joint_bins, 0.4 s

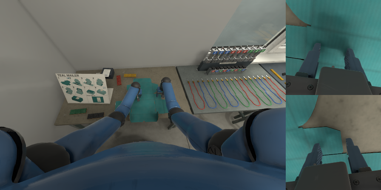R joints 2 28 58 4 -86 0, 595 -214 25, 0 8 -100, -3 -100 -8, 50. L joints -22 30 54 -4 -74 21, 606 19 24, 17 -1 -98, -3 -100 0, 50. Torso joints 727. Base. Camera 98 -5 858, 53 -4 -85, -7 -100 0

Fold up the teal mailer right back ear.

126 133 111 128 140 129 136 128 135 103 128 145 130 137 128 128 128 128
